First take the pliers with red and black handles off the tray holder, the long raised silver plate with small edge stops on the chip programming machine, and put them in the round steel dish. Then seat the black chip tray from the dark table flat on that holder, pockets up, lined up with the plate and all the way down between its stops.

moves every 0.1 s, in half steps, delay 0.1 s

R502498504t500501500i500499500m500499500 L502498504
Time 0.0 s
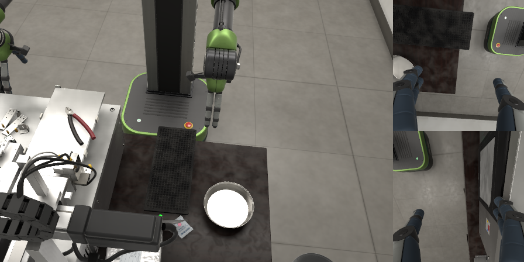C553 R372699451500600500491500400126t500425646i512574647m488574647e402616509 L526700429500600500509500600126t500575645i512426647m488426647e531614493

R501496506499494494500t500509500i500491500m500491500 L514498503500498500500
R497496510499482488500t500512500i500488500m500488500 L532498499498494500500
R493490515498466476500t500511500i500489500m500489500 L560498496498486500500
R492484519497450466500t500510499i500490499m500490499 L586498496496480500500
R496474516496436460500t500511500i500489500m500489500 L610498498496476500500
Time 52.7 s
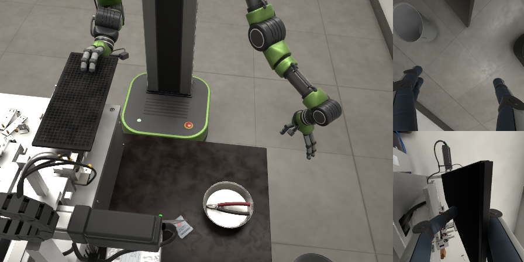C553 R436673429492469405503405530001t500491644i512509646m488509647e428716562 L617776450506599491441511580126t500575645i512426647m488426647e575691507

hold
hold
hold
hold
R498502502498502504500
R496508502499502508500
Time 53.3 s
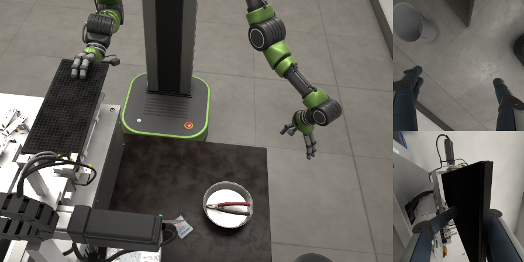C553 R431677428492470405503405530001t500491644i512509646m488509646e428716564 L617776450506599491441511580126t500575645i512426647m488426647e575691507

R496516504499502510500
R496520504501502510500
R496522504505502508500
R498520502508502503500
R502512502508500501500
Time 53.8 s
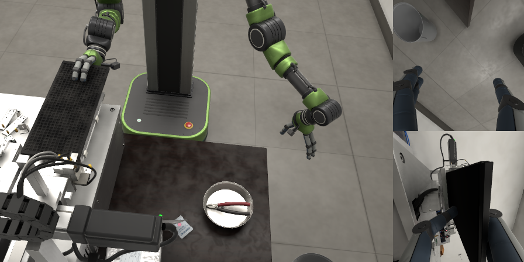C553 R430680428492470405509405529001t500491644i512509646m488509646e428716565 L617776450506599491441511580126t500575645i512426647m488426647e575691507

R504508502508500499500t500515493i500482491m500482491
R504504502506500499500t500505498i500494497m500494497
Rt500499500i500501500m500501500
Rt500497500i500502500m500502500
Rt500496500i500502500m500502500
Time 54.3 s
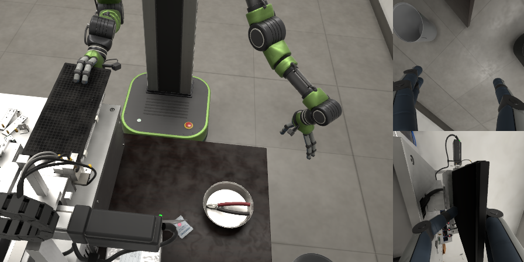C553 R431682428492475404510404525003t500491644i512511647m488511647e428716564 L617776450506599491441511580126t500575645i512426647m488426647e575691507

Rt500495500i500503499m500503499
Rt500490501i500509499m500509499
Rt500491501i500509499m500510499
Ri500506500m500507500
Rt500497500i500502500m500502500
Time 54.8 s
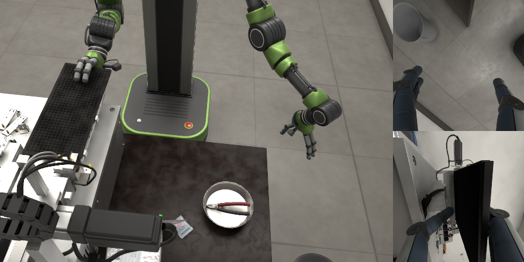C553 R431683428492475403510403524021t500481645i512520646m488520646e428716564 L617776450506599491441511580126t500575645i512426647m488426647e575691507

hold
R498498502t500499500
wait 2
R497498516502500498500
R497498530503500494500
R497498551505498491500
R496498567507498489500
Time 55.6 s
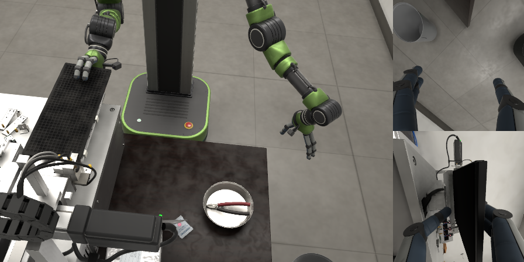C553 R431683430492476403509403523027t500478645i512522646m488522646e428716566 L617776450506599491441511580126t500575645i512426647m488426647e575691507

R493498579507498489500
R492498583507498491500
R491502577507498493500
R492506565508500497500
R494516545508500499500
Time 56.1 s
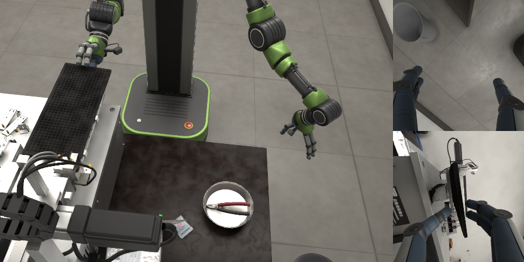C553 R430682443492481402502402519027t500478645i512522646m488522646e426715579 L617776450506599491441511580126t500575645i512426647m488426647e575691507

R494522527510500499500
R496520504510500499500
R495510486510500499500
R495502470510500499500
R494498460514500499500
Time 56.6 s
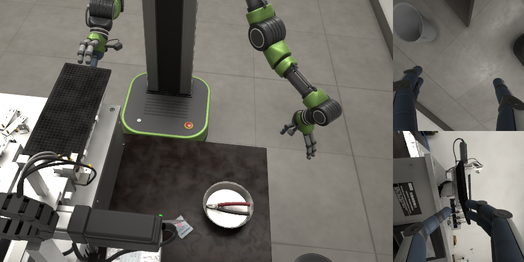C553 R429686449492488401501401511027t500478645i512522646m488522646e426715583 L617775450506599491441511580126t500575645i512426647m488426647e575690507

R494496452516500499500
R493496446520500498500
R491496447522500498500
R491496447522500498500
R491494451520500498500
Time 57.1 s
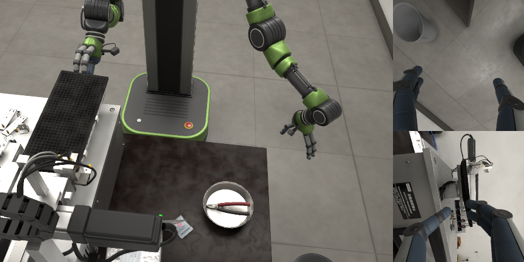C553 R428686440492500400500400500027t500478645i512522646m488522646e427716567 L617776450506599491441511580126t500575645i512426647m488426647e575691507

R494494454518500498500
R494496462514500499500
R495496468510500497500i500499500
R496498474
R496498480504500500500
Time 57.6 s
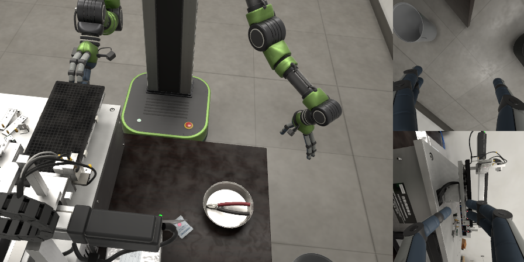C553 R427686430492512401499401488026t500478645i512522646m488522646e428714552 L617776450506599491441511580126t500575645i512426647m488426647e575691507

R497500488
hold
hold
hold
R500498518t500495500i500505500m500505500
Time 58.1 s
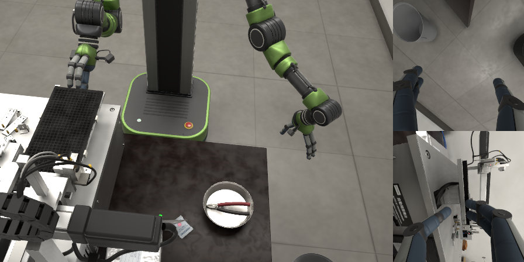C553 R427686427492514401499401486026t500478645i512521646m488521646e428714548 L617776450506599491441511580126t500575645i512426647m488426647e575691507

R501498534t500492500i500508500m500508500
R503500558
R505500574
R506500586
R506498588
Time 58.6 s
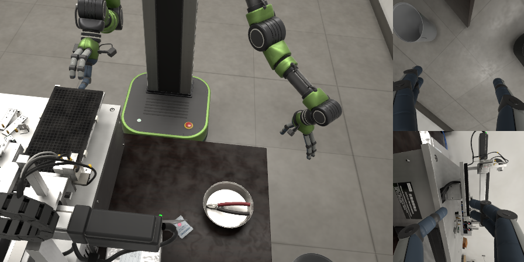C553 R428686436492514401499401486041t500470645i512528646m488529646e428715554 L617776450506599491441511580126t500575645i512426647m488426647e575691507

R505498578
R504498562
R502500538
hold
R499500506
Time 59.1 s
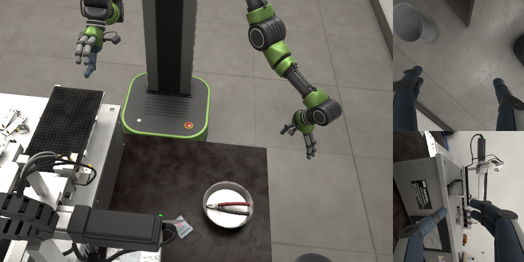C553 R429686449492514401499401486042t500470645i512529646m488529646e427716568 L617775450506599491441511580126t500575645i512426647m488426647e575691507

hold
hold
hold
hold
hold
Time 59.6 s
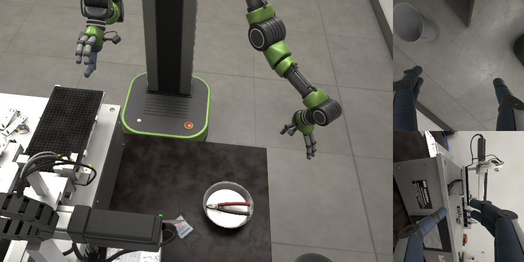C553 R429686450492514401499401486042t500470645i512529646m488529646e427716568 L617776450506599491441511580126t500575645i512426647m488426647e575691507

hold
hold
hold
hold
hold
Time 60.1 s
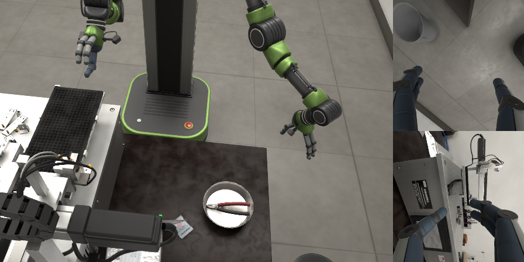C553 R429686450492514401499401486042t500470645i512529646m488529646e427716568 L617776450506599491441511580126t500575645i512426647m488426647e575691507

done
